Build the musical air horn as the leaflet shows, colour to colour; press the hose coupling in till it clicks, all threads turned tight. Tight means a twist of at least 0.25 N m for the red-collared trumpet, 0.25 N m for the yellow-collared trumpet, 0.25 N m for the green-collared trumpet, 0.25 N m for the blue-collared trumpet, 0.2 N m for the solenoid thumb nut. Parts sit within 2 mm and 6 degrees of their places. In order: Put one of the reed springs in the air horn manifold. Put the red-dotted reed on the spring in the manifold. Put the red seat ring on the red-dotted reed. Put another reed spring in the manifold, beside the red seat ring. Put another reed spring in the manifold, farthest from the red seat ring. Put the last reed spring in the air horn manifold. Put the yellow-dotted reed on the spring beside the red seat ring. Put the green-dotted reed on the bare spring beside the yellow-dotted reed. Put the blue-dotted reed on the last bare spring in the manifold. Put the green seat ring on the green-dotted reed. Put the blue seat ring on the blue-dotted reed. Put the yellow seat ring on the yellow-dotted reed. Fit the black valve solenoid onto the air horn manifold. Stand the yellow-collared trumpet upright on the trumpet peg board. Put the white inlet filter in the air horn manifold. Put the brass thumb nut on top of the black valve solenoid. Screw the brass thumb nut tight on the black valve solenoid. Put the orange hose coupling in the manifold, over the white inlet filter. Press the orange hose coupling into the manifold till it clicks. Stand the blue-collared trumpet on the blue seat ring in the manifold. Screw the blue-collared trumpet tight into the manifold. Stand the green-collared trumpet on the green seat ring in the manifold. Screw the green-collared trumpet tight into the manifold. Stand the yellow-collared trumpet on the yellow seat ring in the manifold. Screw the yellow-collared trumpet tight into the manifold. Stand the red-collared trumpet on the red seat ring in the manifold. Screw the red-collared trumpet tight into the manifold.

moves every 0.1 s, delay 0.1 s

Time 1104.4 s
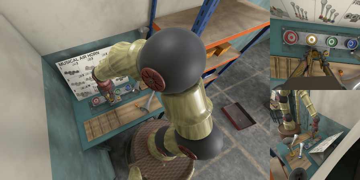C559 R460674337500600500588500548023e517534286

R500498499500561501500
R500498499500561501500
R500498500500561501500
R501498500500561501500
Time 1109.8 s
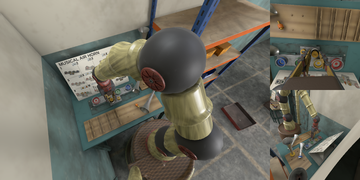C559 R460674337500600500415500448033e517534286

hold
R501499499
hold
hold
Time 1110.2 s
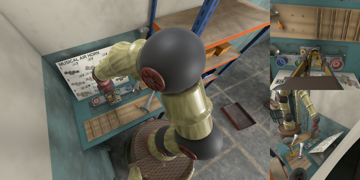C559 R460674337500600500415500448023e517534287

hold
hold
R501499499500513500500
R501499499500535500500
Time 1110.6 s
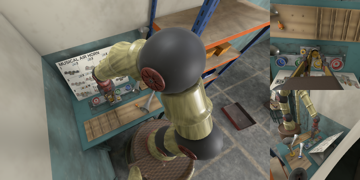C559 R460674337500600500415500448023e517534286

R501499499500552500500
R501499499500559500500
R501499499500560500500
R501499499500559500500
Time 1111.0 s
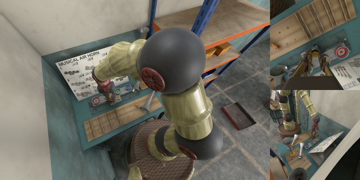C559 R460674337500600500400500510023e517534286

R501499499500559501500
R501499499500559501500
R501499499500560501500
R501499499500560501500
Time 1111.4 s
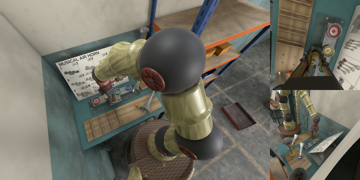C559 R460674337500600500442500581023e517534286

R501499499500559501500
R501499499500559501500
R501499500500560501500
R501499500500560501500
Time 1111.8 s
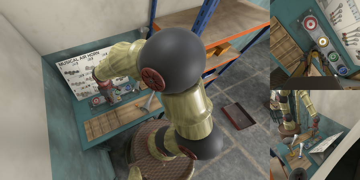C559 R460674337500600500523500597023e517534286

R501499500500560500500
R501499500500560501500
R501499500500560501500
R501499500500559501500
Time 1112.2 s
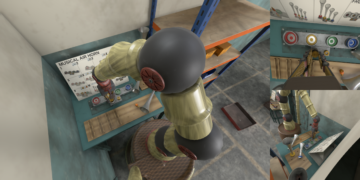C559 R460674337500600500589500546023e517534287

R501499500500559501500
R501499499500560501500
R501499499500561500500
R500500499500560500500
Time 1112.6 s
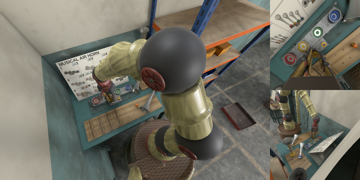C559 R460674337500600500593500464023e517534286

R501500500500560500500
R502500500500561501500
R502500500500561501500
R501500500500560501500
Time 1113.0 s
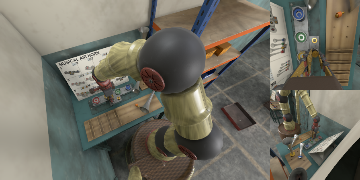C559 R460674337500600500534500406023e517534287

R501500500500551500500
R502500500500535500500
R502500499500521500500
R502500499500513500500
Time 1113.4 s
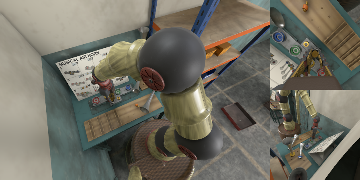C559 R460674337500600500466500406023e517534287

R502500499500508500500
hold
hold
R502500499500501500515
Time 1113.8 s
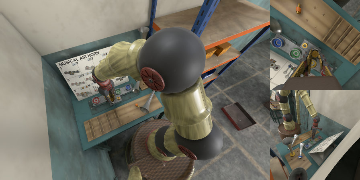C559 R459674337500600500455500411023e517534287

hold
hold
hold
hold
hold
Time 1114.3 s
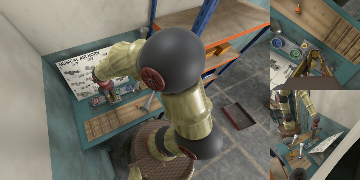C559 R460674337500600500454500411027e517534287

hold
hold
hold
hold
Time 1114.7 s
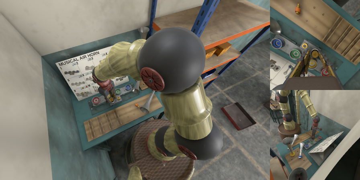C559 R460674337500600500454500411037e517534287

R503489499501497500496
R506481498501492501500
R511480498503481503500
R517488497504471504500
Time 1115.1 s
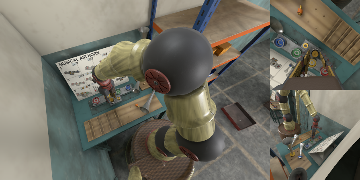C559 R460672337500600500456500410038e520533284

R520493497505467503500
R521496497505466503500
R520498497506466502500
R520499497507466502500
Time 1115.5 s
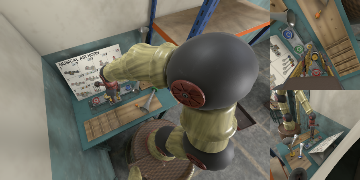C559 R468668336493600505502505400034e529530277

R520499496508466502500
R521499496508466501500
R521499496509466500500
R521500497509466500500
